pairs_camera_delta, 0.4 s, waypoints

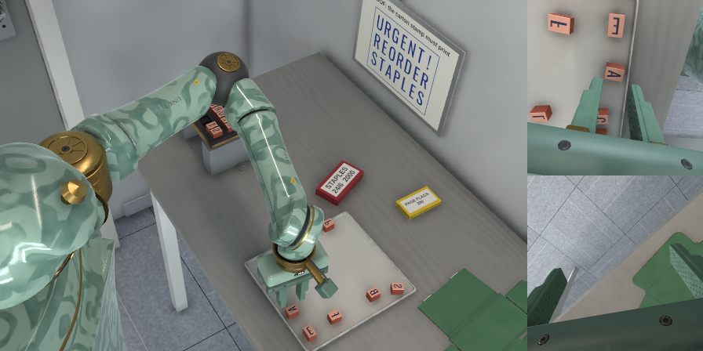R 102 426 697, -1 66 75, 2 -75 66, 110. L 49 216 1152, 0 67 74, -92 29 -27, 27. Base. Camera 1066, 0 -66 -75

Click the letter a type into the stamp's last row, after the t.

L: position x=+4 y=+28 z=+23 rotation rx=+0.0 ry=-0.4 rz=-0.4 | base forward=+0 left=+0 turn_left=+0.0
